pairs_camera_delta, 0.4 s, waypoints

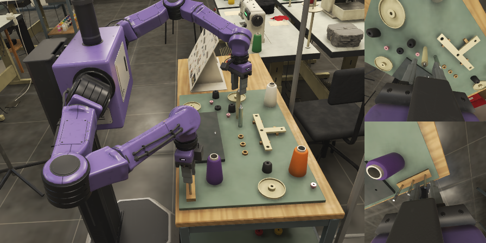R 22 166 950, 8 82 57, -25 57 -78, 26. L 235 -136 1270, 8 82 57, 50 46 -73, 42. Base. Camera 1589, -8 -82 -57

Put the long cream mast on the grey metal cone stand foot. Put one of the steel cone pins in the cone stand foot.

R: position x=+4 y=+43 z=+30 rotation rx=+0.1 ry=+0.0 rz=+0.0 | L: position x=+5 y=+48 z=+34 rotation rx=+0.1 ry=+0.1 rz=+0.0 | base forward=+0 left=+0 turn_left=+0.0
